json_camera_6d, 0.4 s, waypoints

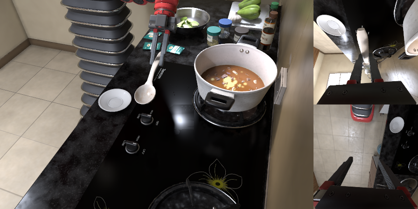R -458 -211 647, 4 71 70, 94 21 -27, 80. L 0 -133 826, -16 99 1, 97 16 -18, 18. Camera 665, -4 -71 -70
{"right": {"position": [-0.458, -0.211, 0.647], "rotation": [0.344, -0.672, 0.656, 0.938, 0.215, -0.272], "gripper": 0.080}, "left": {"position": [0.000, -0.133, 0.826], "rotation": [0.180, 0.015, 0.984, 0.970, 0.162, -0.180], "gripper": 0.018}}

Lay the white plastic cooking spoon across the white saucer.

{"right": {"position": [-0.458, -0.211, 0.647], "rotation": [0.344, -0.671, 0.657, 0.938, 0.214, -0.273], "gripper": 0.080}, "left": {"position": [-0.119, -0.081, 0.918], "rotation": [0.411, 0.074, 0.909, 0.841, 0.355, -0.409], "gripper": 0.000}}
